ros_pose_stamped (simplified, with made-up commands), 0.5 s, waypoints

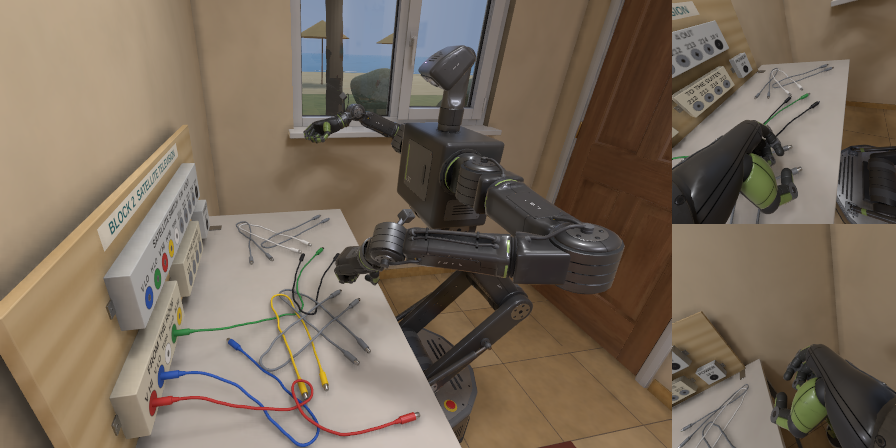R 347 -438 260, 52 63 -58, 77 -63 0, 9, tips 18 29 106, 18 64 108, 6 43 75, -10 40 66, -21 39 59. L 321 252 92, -28 -25 -93, -66 75 0, 10, tips 18 -29 106, 18 -65 108, 7 -44 74, -10 -41 66, -22 -39 59. Base. Camera 526 892 574, -19 -87 -45, -98 20 3
right_pose: {position: {x: 0.3472, y: -0.4382, z: 0.2597}, orientation: {x: -0.802, y: -0.379, z: -0.416, w: 0.198}}
right_gripper: {position: 0.0095}
right_thumb: {thumb_x: 0.0175, thumb_y: 0.0294, thumb_z: 0.1064}
right_index: {index_x: 0.0178, index_y: 0.0643, index_z: 0.1079}
right_middle: {middle_x: 0.0063, middle_y: 0.0434, middle_z: 0.0747}
right_ring: {ring_x: -0.0100, ring_y: 0.0401, ring_z: 0.0663}
right_little: {little_x: -0.0209, little_y: 0.0388, little_z: 0.0593}
left_pose: {position: {x: 0.3215, y: 0.2522, z: 0.0918}, orientation: {x: 0.347, y: -0.918, z: 0.068, w: 0.179}}
left_gripper: {position: 0.0098}
left_thumb: {thumb_x: 0.0179, thumb_y: -0.0292, thumb_z: 0.1065}
left_index: {index_x: 0.0179, index_y: -0.0645, index_z: 0.1076}
left_middle: {middle_x: 0.0066, middle_y: -0.0436, middle_z: 0.0738}
left_ring: {ring_x: -0.0100, ring_y: -0.0406, ring_z: 0.0662}
left_little: {little_x: -0.0215, little_y: -0.0387, little_z: 0.0594}
base: {forward: 0.0000, left: 0.0000, turn_left: 0.000}

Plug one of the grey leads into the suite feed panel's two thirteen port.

right_pose: {position: {x: 0.3473, y: -0.4382, z: 0.2597}, orientation: {x: -0.803, y: -0.379, z: -0.416, w: 0.197}}
right_gripper: {position: 0.0099}
right_thumb: {thumb_x: 0.0176, thumb_y: 0.0288, thumb_z: 0.1065}
right_index: {index_x: 0.0177, index_y: 0.0643, index_z: 0.1078}
right_middle: {middle_x: 0.0064, middle_y: 0.0435, middle_z: 0.0745}
right_ring: {ring_x: -0.0101, ring_y: 0.0405, ring_z: 0.0657}
right_little: {little_x: -0.0205, little_y: 0.0388, little_z: 0.0590}
left_pose: {position: {x: 0.3270, y: 0.2515, z: 0.0308}, orientation: {x: 0.347, y: -0.918, z: 0.068, w: 0.179}}
left_gripper: {position: 0.0101}
left_thumb: {thumb_x: 0.0179, thumb_y: -0.0287, thumb_z: 0.1064}
left_index: {index_x: 0.0179, index_y: -0.0649, index_z: 0.1073}
left_middle: {middle_x: 0.0066, middle_y: -0.0436, middle_z: 0.0739}
left_ring: {ring_x: -0.0100, ring_y: -0.0406, ring_z: 0.0659}
left_little: {little_x: -0.0213, little_y: -0.0388, little_z: 0.0595}
base: {forward: 0.0001, left: 0.0002, turn_left: 0.000}
